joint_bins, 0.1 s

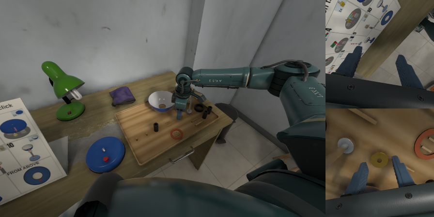R joints 82 53 -96 98 -97 78 -6, 467 -268 42, 0 0 -100, -79 61 0, 45. L joints 111 73 -84 109 105 -112 -20, 381 360 300, 1 0 -100, -86 -52 -1, 64. Torso joints 322. Base. Head -22 45. Camera 105 -30 502, 66 -26 -71, -37 -93 0

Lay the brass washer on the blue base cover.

126 127 128 127 127 126 128 103 128 128 128 128 128 128 128 148 128 128 128 128 128 128
